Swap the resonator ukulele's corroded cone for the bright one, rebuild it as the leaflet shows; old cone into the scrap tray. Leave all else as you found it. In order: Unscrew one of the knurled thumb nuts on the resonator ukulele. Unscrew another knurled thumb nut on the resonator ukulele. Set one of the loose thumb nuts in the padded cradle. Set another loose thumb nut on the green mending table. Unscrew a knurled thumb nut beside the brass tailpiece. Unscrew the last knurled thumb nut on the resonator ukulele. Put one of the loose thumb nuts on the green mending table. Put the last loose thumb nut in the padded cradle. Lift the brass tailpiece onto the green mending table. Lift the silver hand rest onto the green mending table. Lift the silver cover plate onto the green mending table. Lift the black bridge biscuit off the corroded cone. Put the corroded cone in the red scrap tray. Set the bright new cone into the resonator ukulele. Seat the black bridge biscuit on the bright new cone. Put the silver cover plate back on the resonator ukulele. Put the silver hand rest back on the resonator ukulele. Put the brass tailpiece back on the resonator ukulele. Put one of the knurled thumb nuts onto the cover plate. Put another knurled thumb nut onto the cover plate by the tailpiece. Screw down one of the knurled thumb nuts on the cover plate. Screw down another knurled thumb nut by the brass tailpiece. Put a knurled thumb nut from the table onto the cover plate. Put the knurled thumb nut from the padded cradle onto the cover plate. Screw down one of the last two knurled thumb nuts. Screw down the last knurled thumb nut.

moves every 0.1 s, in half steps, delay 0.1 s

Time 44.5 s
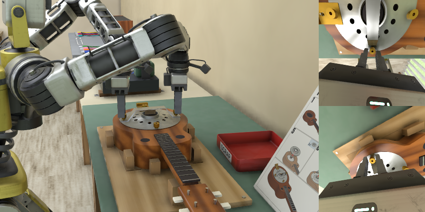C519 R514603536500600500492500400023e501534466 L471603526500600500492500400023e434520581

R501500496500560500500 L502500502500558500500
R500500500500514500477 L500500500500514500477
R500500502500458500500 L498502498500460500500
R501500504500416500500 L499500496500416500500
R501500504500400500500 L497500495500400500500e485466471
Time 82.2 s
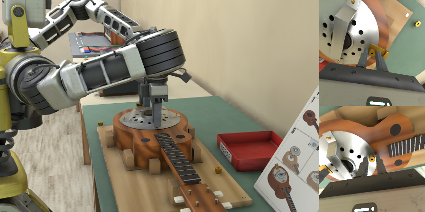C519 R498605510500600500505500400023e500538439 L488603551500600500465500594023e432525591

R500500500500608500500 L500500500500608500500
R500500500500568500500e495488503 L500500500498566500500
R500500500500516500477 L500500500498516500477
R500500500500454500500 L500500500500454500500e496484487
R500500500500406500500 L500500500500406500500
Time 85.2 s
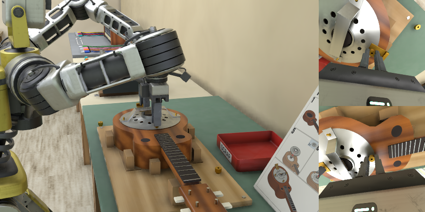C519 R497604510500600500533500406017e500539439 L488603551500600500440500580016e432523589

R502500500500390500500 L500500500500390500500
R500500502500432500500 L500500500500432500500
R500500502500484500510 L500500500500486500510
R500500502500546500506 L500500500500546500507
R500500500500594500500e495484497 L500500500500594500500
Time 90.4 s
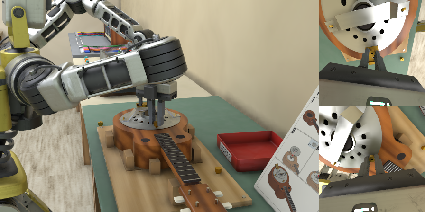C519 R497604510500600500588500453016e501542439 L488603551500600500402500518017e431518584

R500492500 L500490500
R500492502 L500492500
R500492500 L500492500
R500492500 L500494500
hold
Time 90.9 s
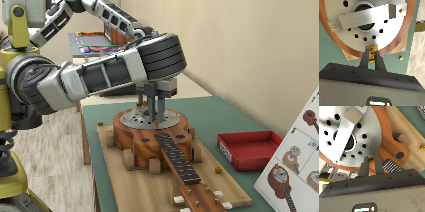C519 R497602510500600500588500453016e501541439 L488601551500600500402500518017e430517584

hold
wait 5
R500486500 L500484500
R500472498 L498470502
R505466493500496500500 L493466507
R513470484500492500500 L483474513500498500500
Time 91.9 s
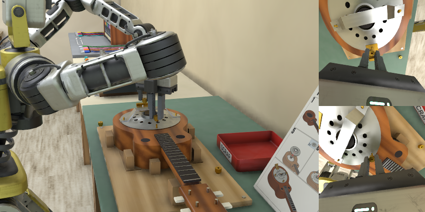C519 R497599510500600500588500453016e500540438 L487598551500600500402500518017e429516584

R530490463500486500500 L462498529500496502500
R546512442500478500500 L442524546500492502500
R555526429500472500500 L432540554500492500500e453498554
R558532424500470500500e478534438 L427546557500492500500e453516572
R558534424498470500500 L425548558500492500500e452536586
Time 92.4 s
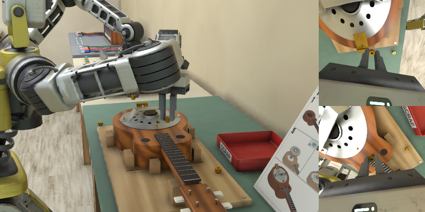C519 R505597501500600501594500466016e497545427 L478598559500600500401500514017e419513593

R558532426498470500500 L425548558500492500500e449548590
R558536426500470500500 L425546556502492502500e444558587
R553540431500474498500 L427546557502492502500e437568581
R542546445498478498500 L429548557500492500500e428578575
R530552461498484500500 L432548554500492500500e425582567
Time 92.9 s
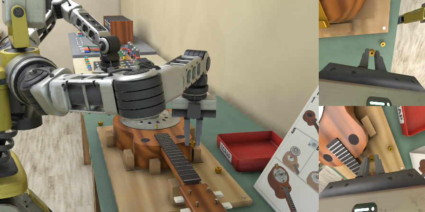C519 R523608478500600501600500495016e490554413 L455613577500600500400500505017e404527617

R518558479500490500500 L449552539502494500500e448578547
R508556491 L473554523502496500500e474566529
R503544496 L490544510e493540515
R500530500 L497528504e503518505
R500518500 L500512500
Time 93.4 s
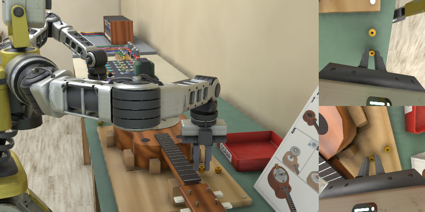C519 R527622472500600500600500503016e489558411 L444626586500600500400500501017e392545629

R500506500500500500514 L500504498500500500513
R500502500
hold
hold
hold
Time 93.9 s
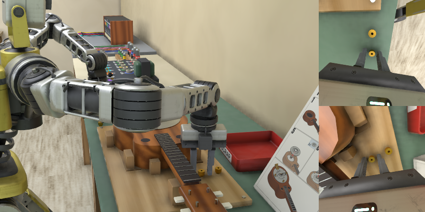C519 R527625472500600500600500503030e489558412 L444628586500600500400500501030e392546629

hold
R500488500 L500484500
R500472500 L500468500
R500452500 L502448498500506500500
R500434500 L507434497500516500526
R500422500 L518438491500534500500
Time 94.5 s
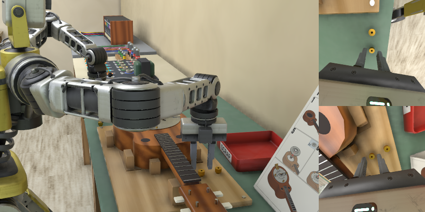C519 R527619472500600500600500503030e489557411 L444621585500600500400500502030e390544628

R500424500 L528450483500554500500
R500454500 L539464477500576500500e540480484
L546476473500592502500e550484484
R500500500 L551482469500600500500e556494483
L551484469500604500500e555500482
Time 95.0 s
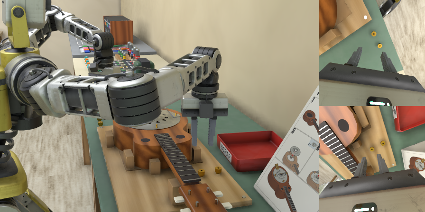C519 R527604472500600500600500503030e488555411 L452608581500600500418500557056e398538625

L551484471500604500500e553502480
L551482469498604500500e551504480
L551482469498604500500e549504477
L551484471500604498500
L551484471500604498500
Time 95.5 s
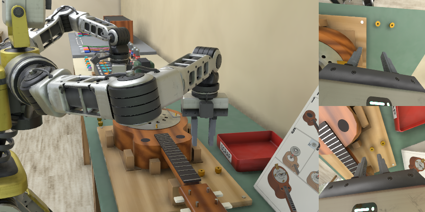C519 R527604472500600500600500503030e488555411 L467604572499600500503501600056e413539619

L551482469500604500500
L551482469500604500500
L549486471500602500500
L542496476498586498500e536508473
L533506480498566498500
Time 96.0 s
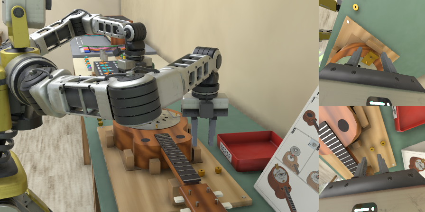C519 R527604472500600500600500503030e488555411 L480599564499600500585501553056e426542611

L516506491500538500500
L505502497
R500500500
L500500500
hold
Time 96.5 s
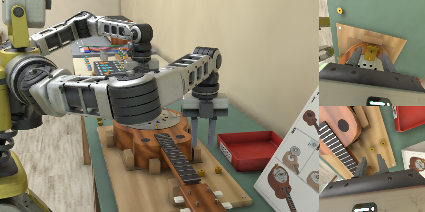C519 R527604472500600500600500503030e488555411 L485600561500600500597500524056e430543608

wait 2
L502514500
L502528500
L502532500
L502526500
L500514500
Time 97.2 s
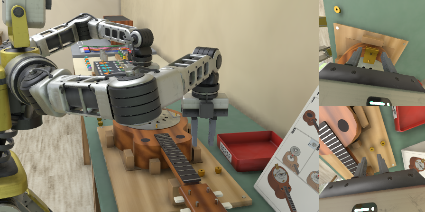C519 R527604472500600500600500503030e488555411 L485605561500600500597500524056e431546608

hold
hold
L500500500500500500460
L500500500500500500460
L500500500500500500460
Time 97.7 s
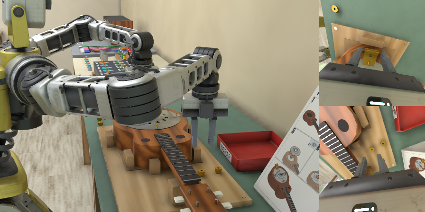C519 R527604472500600500600500503030e488555411 L485606561500600500597500524040e431547608

L500500500500500500490
L500500500500500500490
L500500500500500500490
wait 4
L500486500
L500472500
L500458500
L497452504
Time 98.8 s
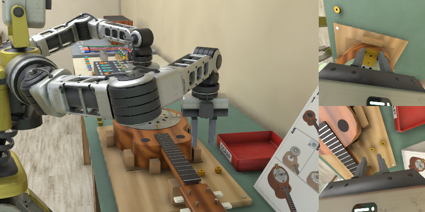C519 R527604472500600500600500503030e488555411 L485602561500600500597500524039e431545608

L486464518
L471482535
L455506554
L442522568
L436530575e424516556
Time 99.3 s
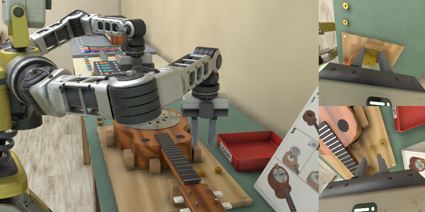C519 R527604472500600500600500503030e488555411 L479597568500600500597500524039e423543614

L436532575e418518551
L436530573e416520544
L436530573e415524538
L436530575e414528532
L436530575e411526525
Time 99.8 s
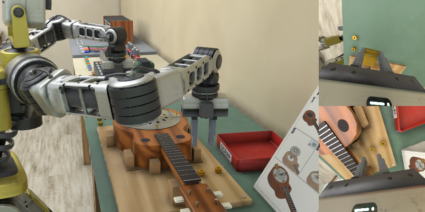C519 R527604472500600500600500503030e488555411 L460606591500600500597500524039e400549627

L439532571e413524517
L444536566
L455544554
L466552538
L481556523
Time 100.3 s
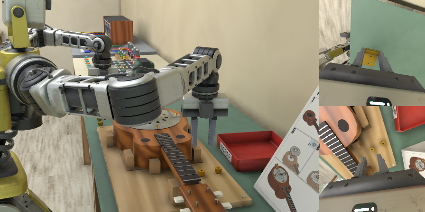C519 R527604472500600500600500503030e488555411 L445617609500600500597500524039e378557632

L492554509
L499544504
L500532500
L500516498
L500504500500500498517
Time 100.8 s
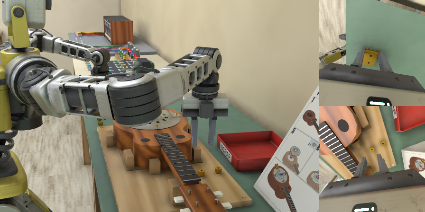C519 R527604472500600500600500503030e488555411 L443629611499600500597501524039e376561632

hold
L500502500500500500500
hold
hold
hold
L500484500
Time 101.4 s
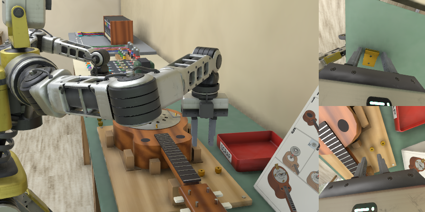C519 R527604472500600500600500503030e488555411 L443629611500600500597500524056e375562632

L503468496
L509450487500506500500
L515442476500514500488e521474498
L527444458500524500500
L536456442500534500500
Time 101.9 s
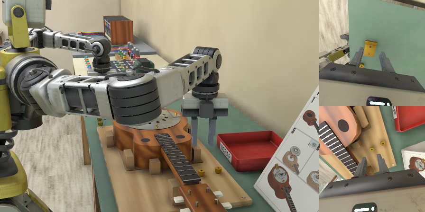C519 R527604472500600500600500503030e488555411 L446618607500600500599500517044e377558632

L545466429500540500500
L549472420500544500500
L551474416500548500500e588474479
L553474417500548500500e589474471
L553474419498546500500e584476466
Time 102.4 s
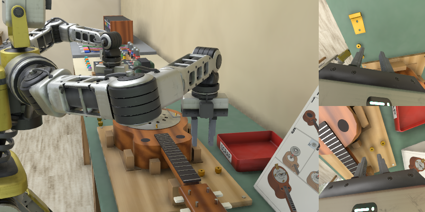C519 R527604472500600500600500503030e488555411 L457610588500600500598500480044e397551629

L551474418498546500500
L551474418500546500500
L551474416500546500500
L551474416498546500500
L551474418498548500500
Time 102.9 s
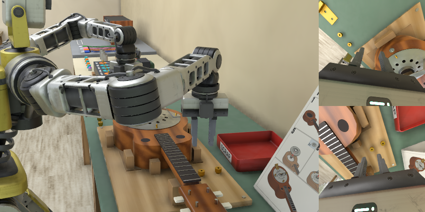C519 R527604472500600500600500503030e488555411 L473601563500600500577500436044e421546616

L553474419500548498500
L553474417500546498500
L551474416500546500500
L549478420500544500500
L542490433498538498500e536494432
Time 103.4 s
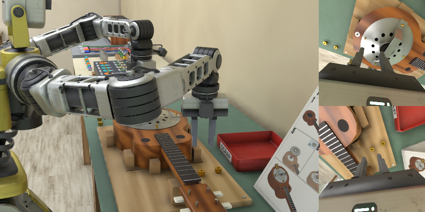C519 R527604472500600500600500503030e488555411 L487594540499600500541501409044e439544597

L533500449498530498500
L518502473500516500500
hold
hold
hold
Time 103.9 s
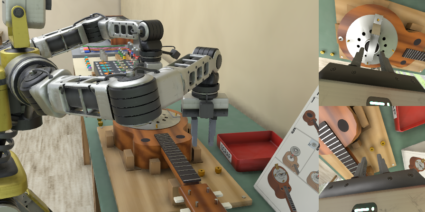C519 R527604472500600500600500503030e488555411 L493594531499600500524500403044e445544584

hold
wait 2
L500516500
L500530500
L500532500
L500524500
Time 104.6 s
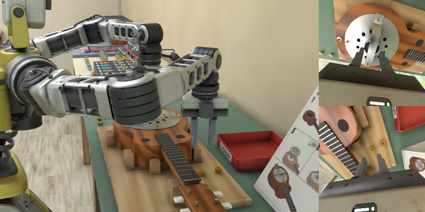C519 R527604472500600500600500503030e488555411 L493597531500600500524500403044e446546585

L500514500
hold
hold
L500500500500500500460
L500500500500500500460
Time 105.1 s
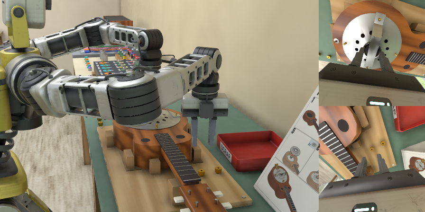C519 R527604472500600500600500503030e488555411 L493601531500600500524500403044e446547585

L500500500500500500471
hold
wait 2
L500486500
L500472500
L500458500
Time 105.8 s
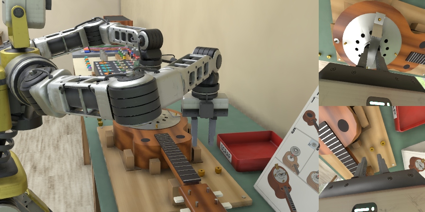C519 R527604472500600500600500503030e488555411 L493600531500600500524500403023e446547585

L499452504
L496456522
L491470543
L486488571
L482506588
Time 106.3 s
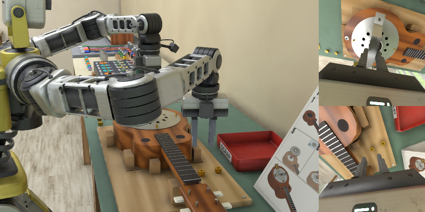C519 R527604472500600500600500503030e488555411 L492589536500600500524500403023e443542588

L482524592500500500500
L482536588
L485548583
L486556581
L484560580e457528551
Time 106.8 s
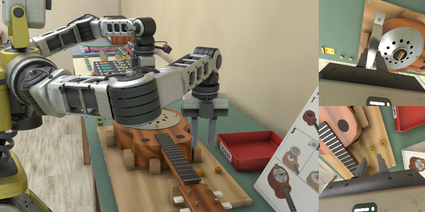C519 R527604472500600500600500503030e488555411 L487596560500600500524500403023e433548606

L484562578e456528546
L485562576e460528539
L486562571e463532533
L490560551e473530523
L495558527
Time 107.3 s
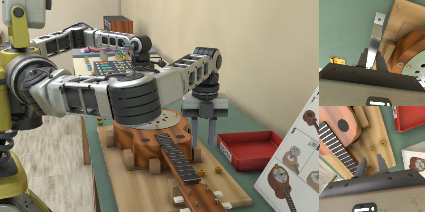C519 R527604472500600500600500503030e488555411 L483613581500600500524500403023e421556618

L500542510
L500526502
L500512500
L500504500500500500521
hold
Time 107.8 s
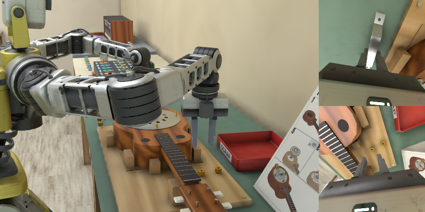C519 R527604472500600500600500503030e488555411 L482623585500600500524500403023e420561620

hold
hold
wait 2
L501480496
L502458492500500500536
L504436480
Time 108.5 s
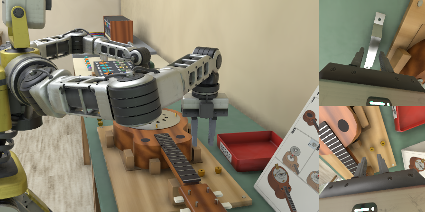C519 R527604472500600500600500503030e488555411 L482622585500600500524500403044e420560620

L507424465
L511424445
L515430427
L516440418
L516450411
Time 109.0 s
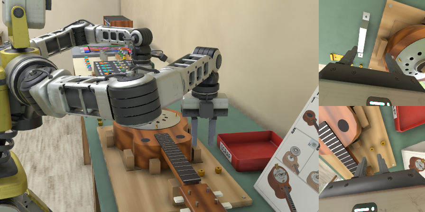C519 R527604472500600500600500503030e488555411 L484605575500600500524500403080e426551614

L517468405
L520482400e547480436
L523492396e549486428
L520500398e543492429
L516510411
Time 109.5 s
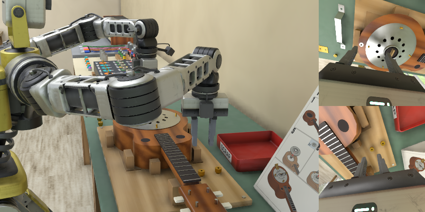C519 R527604472500600500600500503030e488555411 L490595546500600500524500403080e439545597

L514516431
L507514463
L502506488
hold
hold
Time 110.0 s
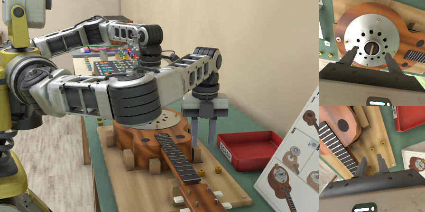C519 R527604472500600500600500503030e488555411 L493597531500600500524500403080e446546585

hold
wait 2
L500508500
L500518500
L500526502
L500528502
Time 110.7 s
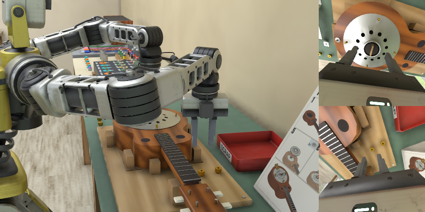C519 R527604472500600500600500503030e488555411 L493599531500600500524500403080e446547585

L500524500
L500518500
hold
L500502500
L500500500500500498460
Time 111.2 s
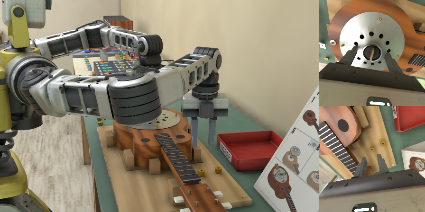C519 R527604472500600500600500503030e488555411 L493605531500600500524500403080e446550586

L500500500500500500460
L500498500500500500460
L500500500500500500490
L500498500500500500490
L500498500500500500490
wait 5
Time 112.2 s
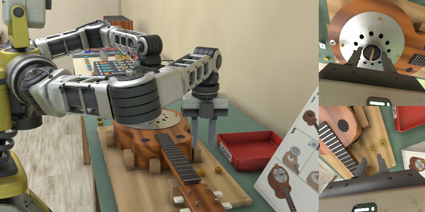C519 R527604472500600500600500503030e488555411 L493605531500600500524500403056e446550586

L500486500
L500472500
L500458500
L499450504
L498454522500496500500
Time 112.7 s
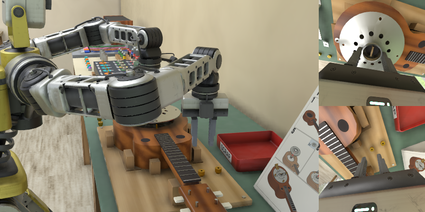C519 R527604472500600500600500503030e488555411 L493598531500600500524500403056e446547586

L495468546500492500500
L491484574500488500500
L489494594500484500500
L488500602500482500500
L488500602500482500500
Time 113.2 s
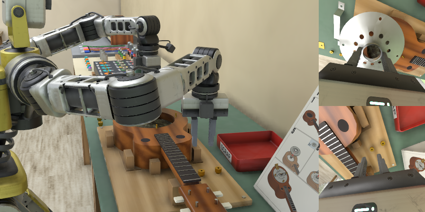C519 R527604472500600500600500503030e488555411 L491592549500600500534500406056e439544596

L488500600500484500500
L488500600500484500500e453500550
L488504600502482502500
L489510598502482500500
L489522596500484500500
